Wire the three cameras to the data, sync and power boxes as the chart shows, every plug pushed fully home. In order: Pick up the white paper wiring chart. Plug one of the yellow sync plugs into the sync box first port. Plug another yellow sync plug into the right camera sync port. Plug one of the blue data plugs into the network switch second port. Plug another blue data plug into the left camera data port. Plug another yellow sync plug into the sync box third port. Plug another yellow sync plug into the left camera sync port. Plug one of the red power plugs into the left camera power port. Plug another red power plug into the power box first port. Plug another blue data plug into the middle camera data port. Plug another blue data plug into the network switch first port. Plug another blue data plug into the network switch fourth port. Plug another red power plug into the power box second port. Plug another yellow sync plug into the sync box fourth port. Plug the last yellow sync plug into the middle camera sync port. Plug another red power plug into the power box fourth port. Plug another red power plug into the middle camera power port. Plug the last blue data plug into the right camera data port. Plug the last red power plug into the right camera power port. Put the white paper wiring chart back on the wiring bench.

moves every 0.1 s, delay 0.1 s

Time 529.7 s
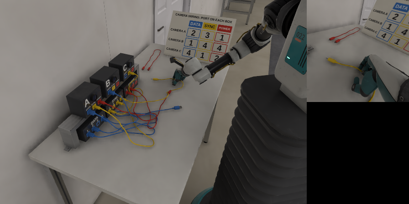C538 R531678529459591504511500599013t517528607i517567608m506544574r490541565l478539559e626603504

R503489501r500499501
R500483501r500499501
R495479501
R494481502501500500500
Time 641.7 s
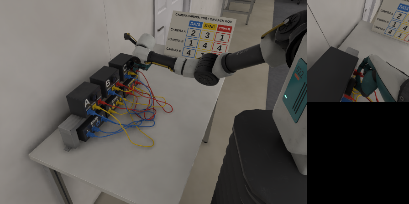C538 R478648510455589495536524590004t515533606i518559609m506545563r490543556l478541551e558604437

Rt501497500i499505499m500500506r500499504l500499503
Rt502500500i500502500m500500506r500498507l501498506
Rt501502500m500500505l500500503
R507493499m500499505r500500503l500500503
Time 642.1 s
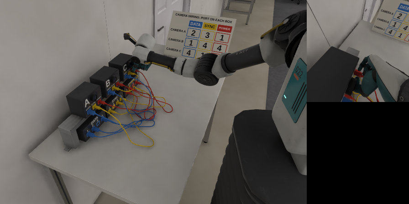C538 R478648510455589495536524590010t517529606i518564608m506545570r490541562l478540556e558604437

R511488499r500500502l500500502
R518482499r500500502
R524481496l501500501
R526484494l501500501
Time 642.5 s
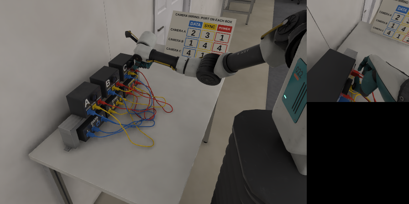C538 R483643509455589495536523590009t517530607i518564608m506544574r490541565l478540559e565606441

R524490493r500499501
R517495494
R510498496
hold
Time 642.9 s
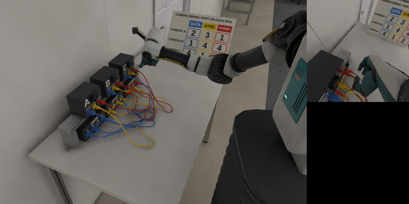C538 R489641507455589495536523590009t517530607i518564608m506544574r490540566l479540559e574607444

hold
hold
R504498499
hold
